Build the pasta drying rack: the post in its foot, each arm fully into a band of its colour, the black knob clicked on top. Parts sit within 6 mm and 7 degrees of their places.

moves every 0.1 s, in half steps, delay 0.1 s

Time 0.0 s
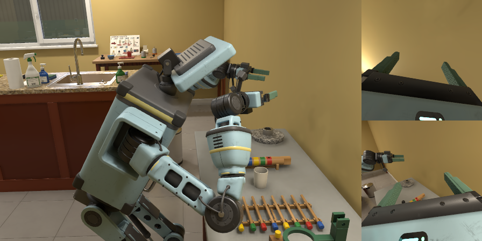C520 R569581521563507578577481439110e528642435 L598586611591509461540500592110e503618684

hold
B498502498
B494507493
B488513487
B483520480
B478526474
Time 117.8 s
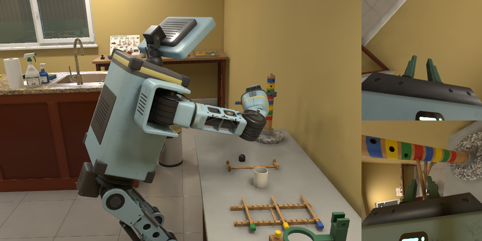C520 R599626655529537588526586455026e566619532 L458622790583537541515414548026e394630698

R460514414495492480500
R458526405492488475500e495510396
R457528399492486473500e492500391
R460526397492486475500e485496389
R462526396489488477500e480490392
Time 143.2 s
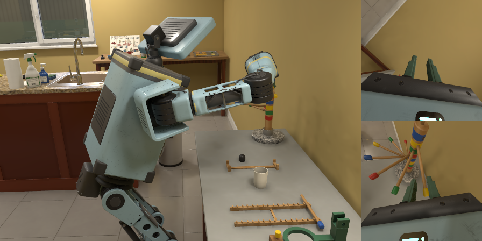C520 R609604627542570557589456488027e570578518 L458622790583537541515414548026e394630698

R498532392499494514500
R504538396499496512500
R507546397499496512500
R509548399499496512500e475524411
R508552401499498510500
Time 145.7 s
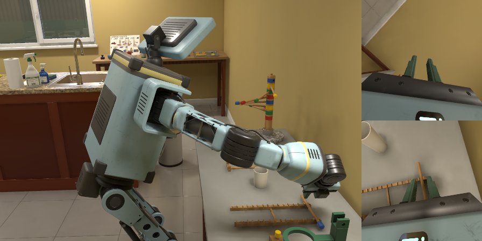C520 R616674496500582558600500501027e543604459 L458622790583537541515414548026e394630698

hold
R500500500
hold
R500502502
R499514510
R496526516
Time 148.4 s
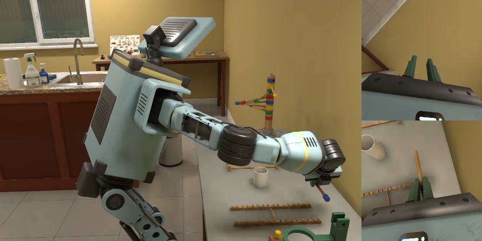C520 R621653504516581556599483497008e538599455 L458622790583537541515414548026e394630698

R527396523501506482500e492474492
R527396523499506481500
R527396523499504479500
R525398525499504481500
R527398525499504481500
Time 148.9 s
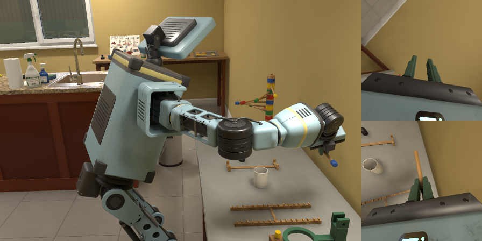C520 R628624511532578554594466493008e538593454 L458622790583537541515414548026e394630698

R527398523499506479500
R525398523501506482500
R523404522500504484500
R520422517500502485500
R516444512499502487500e510484509
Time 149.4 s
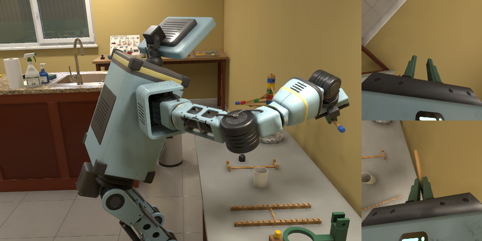C520 R634600516546572552587452490008e542590458 L458622790583537541515414548026e394630698

R507472506500502494500
R501492502
hold
R500500500
B500500501
B500502508
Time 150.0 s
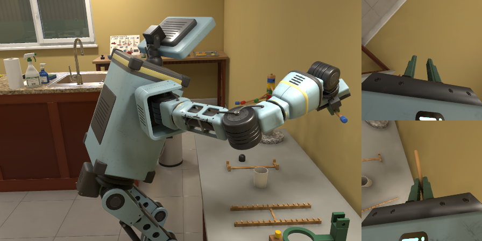C520 R634597517548571552586450489008e543588459 L458622790583537541515414548026e394630698

B501505520
B501509535
B501513549
B501515560
B502517567
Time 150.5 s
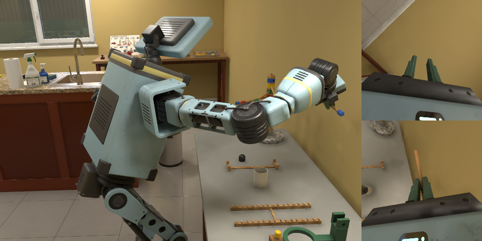C520 R639597549540571558587450502008e557588479 L425622794576537553508414550026e374630693

B502518571
B502518573
B501517571
B501516566
B501515558
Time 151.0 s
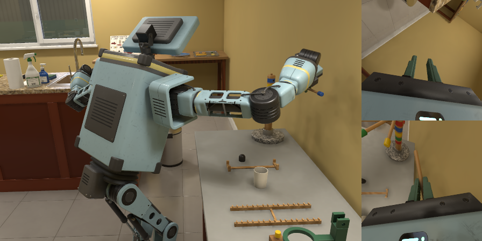C520 R636597604524571566584450523008e574588519 L369622790562537569496414550026e342630678

B501512547
B501509534
B501505520
hold
hold
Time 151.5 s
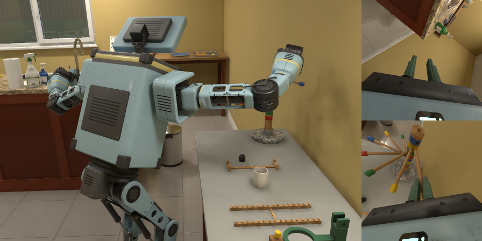C520 R628597634515571569580450534008e578588538 L339622781552537577489414549026e329630669

hold
hold
hold
hold
hold
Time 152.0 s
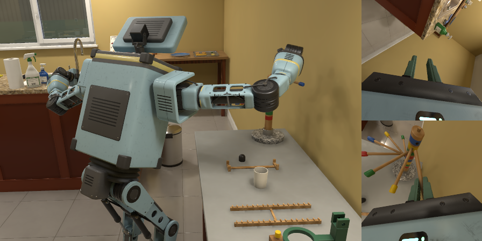C520 R629597633515571569580450534008e578588537 L340622782552537577489414549026e330630669

R503510521
R505520545
R507526553
R507522545
R504512526
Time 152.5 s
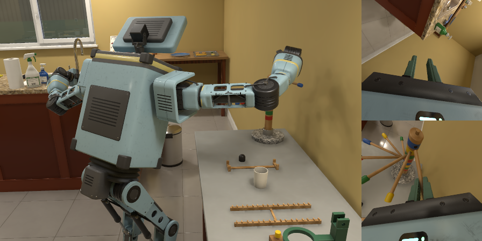C520 R630602643515571569580450534008e580589545 L340622782552537577489414549026e330630669

hold
R498500500
hold
hold
R500506502500498500500
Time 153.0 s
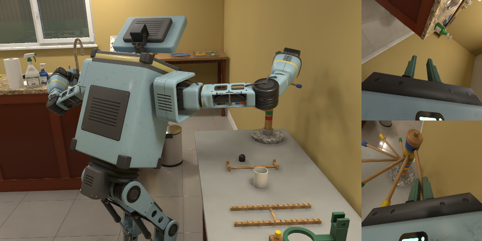C520 R630602644515571569580450534008e581589545 L339622781552537577489414549026e330630669

R499510504
R498510508498498500500
R499510514
R498510516500500500500
R496508516
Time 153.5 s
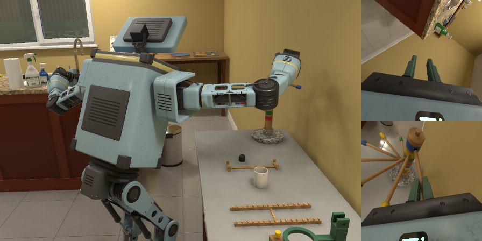C520 R630605646515571568579450535008e581590547 L339622782552537577489414549026e330630669

R495502513
R493498513
R493498513
R495498513
R496498509
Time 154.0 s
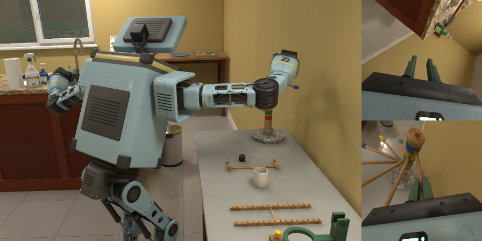C520 R628605650515571568579450535008e581590549 L340622782552537577489414549026e330630669

hold
hold
hold
R496500509
R491498520
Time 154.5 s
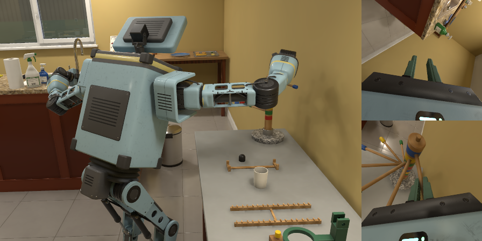C520 R628605651515571569579450535008e581590550 L340622781552537577489414549026e330630669

R489498526498500500500
R490498522
R494498515
R496500507
R498502501504498501500
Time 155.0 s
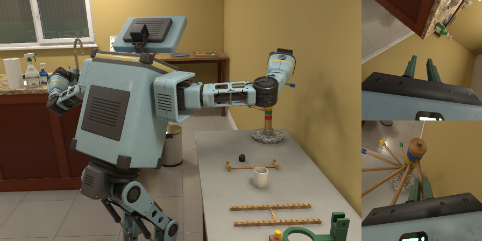C520 R626605655515572568579450535008e582589553 L340622781552537577489414549026e330630669

R499504496508498502500
R502504492507500504500
R505504489507500504500
R505504489507500504500
R504504491508500502518
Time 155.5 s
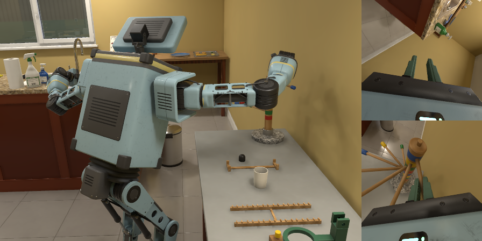C520 R627606653513568572580450533008e581591550 L339622781552537577489414549026e330630669

R501502494
R500502498
hold
hold
hold
R498486483
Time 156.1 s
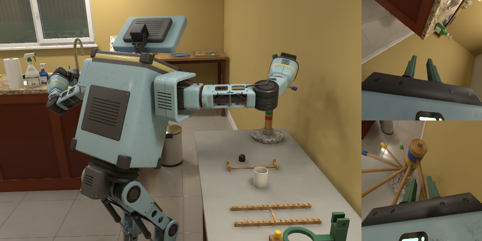C520 R627606652513567573581450532026e581591548 L340622782552537577489414549026e330630669

R492470465
R477460453500502500500
R458464452498502501500
R437480447498504501500
R422496443497506503500
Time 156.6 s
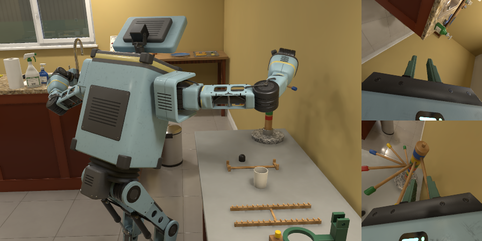C520 R620599642514567573581450531026e578590536 L339622781552537577489414549026e330630669

R419516436497508505500
R424532433496508507500
R432548433498508510500
R438560435497508512513
R446570437499508514500e448506427
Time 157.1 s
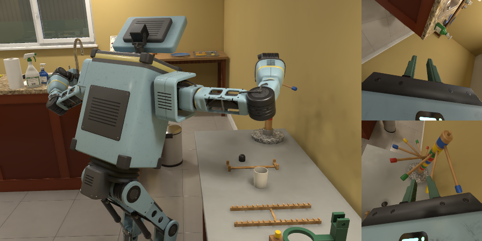C520 R599608623516570569587457525033e566591514 L340622781552537577489414549026e330630669

R451574440499508514527e446506435
R454578443500506515500e445506441
R458584444500506516500
R464584448500508516500
R465588452498508518500
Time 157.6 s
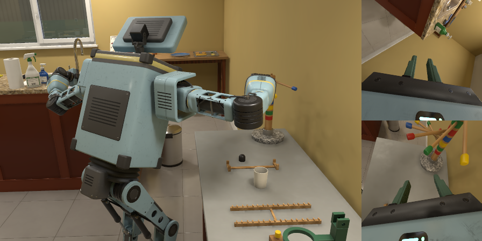C520 R588628609511572568593468519060e551591498 L340622781552537577489414549026e330630669

R464590456499508518500e462500472
R465592458499508518500
R467592461501508519500
R468592465501506521500
R469592469499506520500e499504498
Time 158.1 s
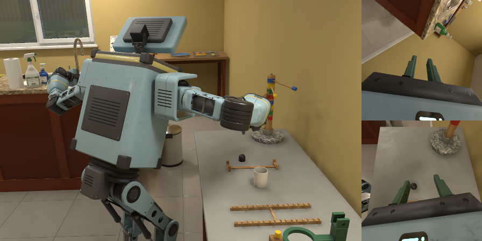C520 R579653597504573568598484511060e544590493 L339622781552537577489414549026e330630669

R470588472499508520500e502514500
R476572480500506516500e507510504
R481552487501504513500
R489526493500502508500
hold
